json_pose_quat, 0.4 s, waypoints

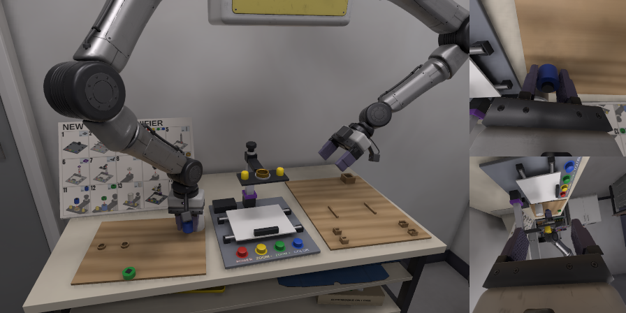R -35 -195 231, -4 71 -70, -100 -4 2, 76. L -19 241 66, 0 0 -100, 28 96 0, 34. Base. Camera -713 288 584, 88 -24 -41, -25 -97 1
{"right": {"position": [-0.035, -0.195, 0.231], "rotation": [0.261, -0.661, 0.643, 0.285], "gripper": 0.076}, "left": {"position": [-0.019, 0.241, 0.066], "rotation": [0.002, -0.140, -0.990, -0.001], "gripper": 0.034}, "base": [0.000, 0.000, 0.000]}

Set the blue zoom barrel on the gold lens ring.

{"right": {"rotation": [0.261, -0.660, 0.644, 0.284]}, "left": {"position": [-0.020, 0.198, 0.202], "rotation": [-0.001, -0.114, -0.993, 0.002], "gripper": 0.029}}
